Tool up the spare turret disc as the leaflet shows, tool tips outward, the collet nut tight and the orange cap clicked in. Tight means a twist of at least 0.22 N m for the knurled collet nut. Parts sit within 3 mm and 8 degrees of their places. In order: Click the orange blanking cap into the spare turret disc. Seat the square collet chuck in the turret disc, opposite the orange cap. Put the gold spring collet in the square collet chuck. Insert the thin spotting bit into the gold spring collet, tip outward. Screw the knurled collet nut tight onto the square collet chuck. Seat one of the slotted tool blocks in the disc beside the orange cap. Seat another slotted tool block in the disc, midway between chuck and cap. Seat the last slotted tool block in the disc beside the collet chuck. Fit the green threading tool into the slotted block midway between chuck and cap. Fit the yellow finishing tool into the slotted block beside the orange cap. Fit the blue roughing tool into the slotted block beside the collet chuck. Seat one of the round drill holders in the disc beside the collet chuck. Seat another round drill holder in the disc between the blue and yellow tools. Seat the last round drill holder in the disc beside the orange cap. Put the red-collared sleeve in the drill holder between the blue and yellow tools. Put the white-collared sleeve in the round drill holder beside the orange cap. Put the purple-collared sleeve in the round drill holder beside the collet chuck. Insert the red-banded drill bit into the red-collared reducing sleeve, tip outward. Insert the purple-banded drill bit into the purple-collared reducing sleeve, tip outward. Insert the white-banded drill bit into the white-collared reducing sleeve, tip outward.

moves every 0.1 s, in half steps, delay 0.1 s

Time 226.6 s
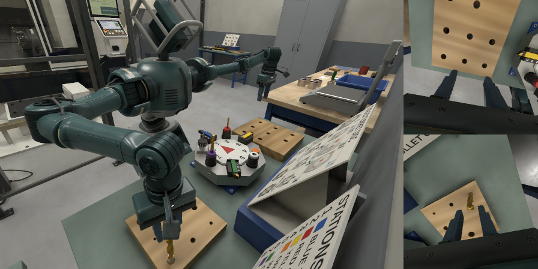C531 R485602307499600499413499451031e419551341 L582581480500600500429500429053e565554548

R503516500
R501536498
R501552498503500500500
R500558500
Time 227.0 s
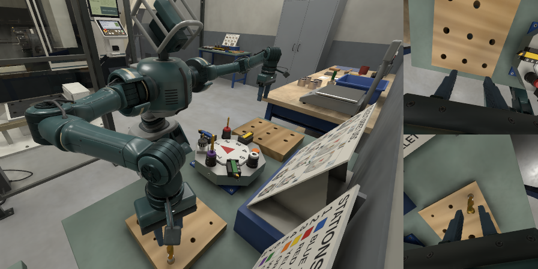C531 R485607307499600499413499451031e419553341 L582581480500600500429500429053e565554548

R500558500
R500554500
R500542500
R500528500
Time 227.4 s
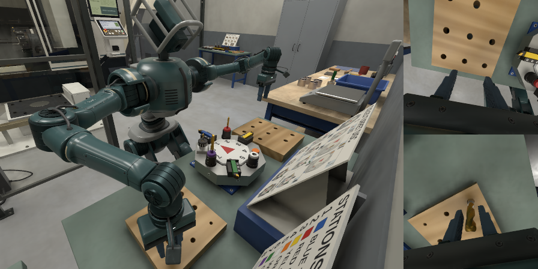C531 R485619307499600500413499451031e420557340 L582581480500600500429500429053e565554548

R500516500
R500508500
R500504500
hold
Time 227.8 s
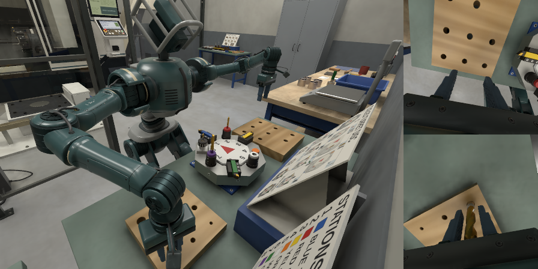C531 R486622307499600500413499450031e420558340 L582581480500600500429500429053e565554548

hold
hold
R500500500500500500470
hold
hold
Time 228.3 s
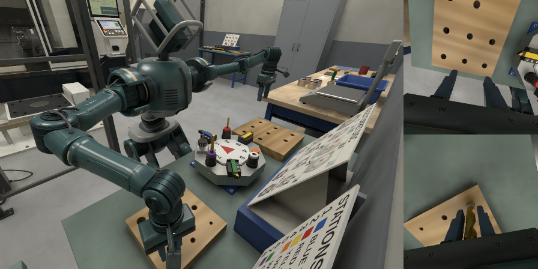C531 R485622307499600500413499451022e420558340 L582581480500600500429500429053e565554548

hold
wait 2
R501488498
R501470498
R503450500
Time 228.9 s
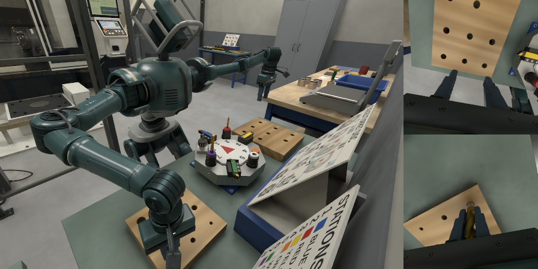C531 R485622307499600500413499451016e420558340 L582581480500600500429500429053e565554548

R502438501
R510430510
R523422526e512468502
R543426549499500502500
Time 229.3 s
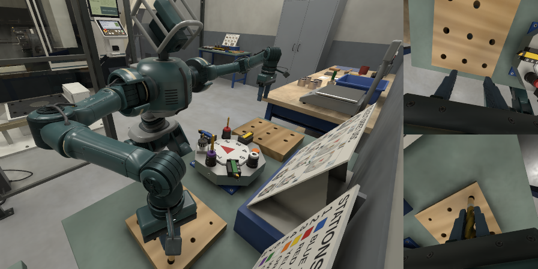C531 R486609308499600500413500451016e420554341 L582581480500600500429500429053e565554548

R559438570
R572454583
R575468588
R576476591
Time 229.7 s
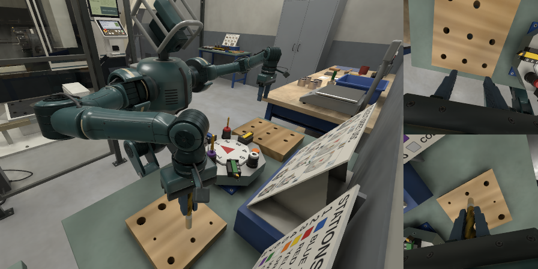C531 R498596322499600499413499451016e427548341 L582581480500600500429500429053e565554548

R577480592e566478507
R580482592e570474512
R580482592
R578484591
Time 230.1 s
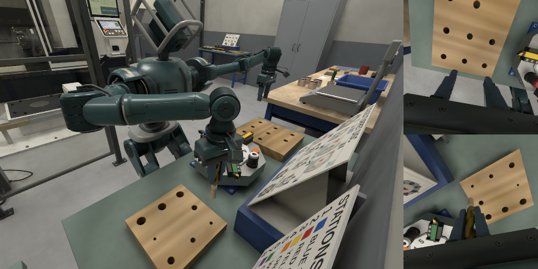C531 R515591341499600499413499451016e441544343 L582581480500600500429500429053e565554548

R578484591
R577484592
R577482592
R577482590
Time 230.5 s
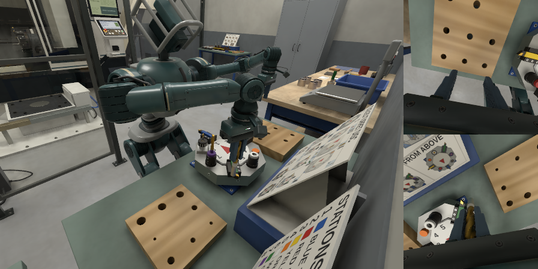C531 R532588361499600499413499451016e459540349 L582581480500600500429500429053e565554548

R575484588e583482556
R569486581
R557490566
R541498548
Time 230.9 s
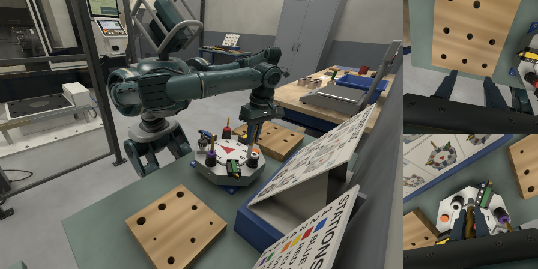C531 R549584382499600499413499451016e480537363 L582581480500600500429500429053e565554548

R526504531
R515506517
R508508506
R503506502
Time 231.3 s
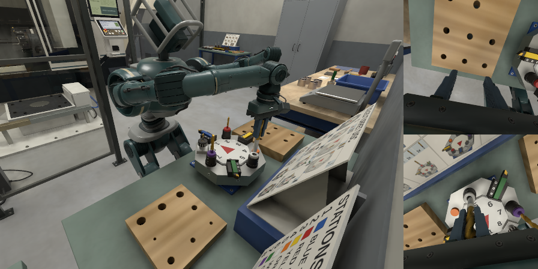C531 R554585388499600499413499451016e484538367 L582581480500600500429500429053e565554548

hold
hold
hold
R500506500
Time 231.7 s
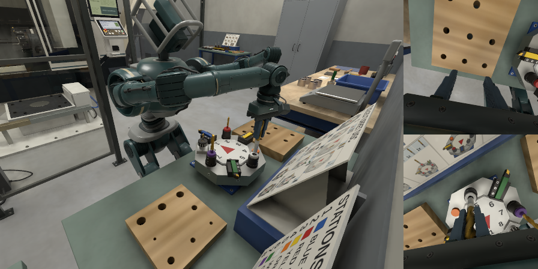C531 R555586389500600499413499451016e484538367 L582581480500600500429500429053e565554548

R501516498498500499500
R501522498
R500522500
R498530499
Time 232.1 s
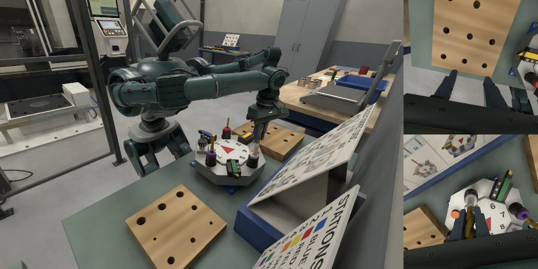C531 R555589389500600499413499451016e484539367 L582581480500600500429500429053e565554548

R500540500
R500536500
R500526500
R500516500
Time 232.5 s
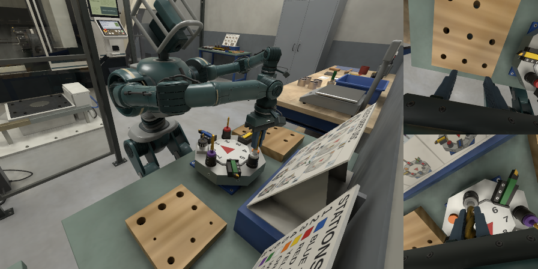C531 R555597389500600499413499451016e484543365 L582581480500600500429500429053e565554548

R500508500
R500504500
hold
hold
R500502500500500500540
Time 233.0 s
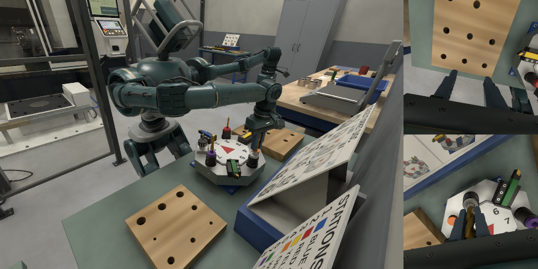C531 R555599389500600499413499451016e484544365 L582581480500600500429500429053e565554548

R500502500500500500540
R500502500500500500540
R500500500500500500540
R500500500500500500534
